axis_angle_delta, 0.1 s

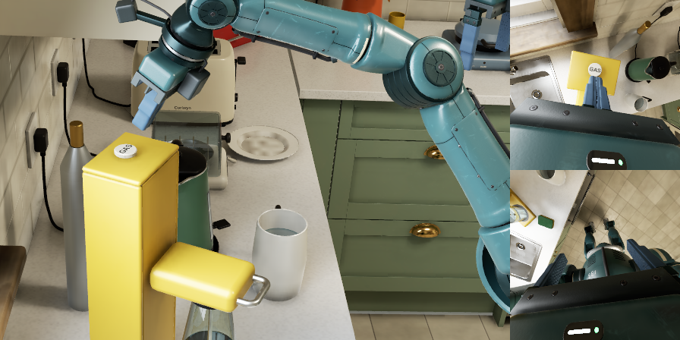R 288 11 1435, 0 0 -100, 0 -100 0, 110. L 518 526 1401, 42 15 -90, 31 -95 -1, 0. Camera -255 1216 1924, 55 -67 -50, -74 -66 6

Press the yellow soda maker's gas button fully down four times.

right position: 0.0 0.0 0.0
left position: 1.6 0.9 -0.8; rotation: 0.17 -0.87 0.47 3.2; gripper: 0.0
